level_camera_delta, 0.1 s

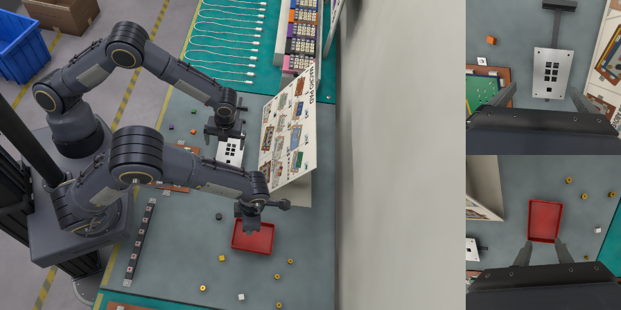R 69 985 383, 0 100 0, 2 0 -100, 46. L -5 1028 690, -1 100 0, 99 1 -16, 110. Base. Camera 1912, 2 85 53, 100 -2 0

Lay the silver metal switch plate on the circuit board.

R500500500 L519512505500500499500 B500500500
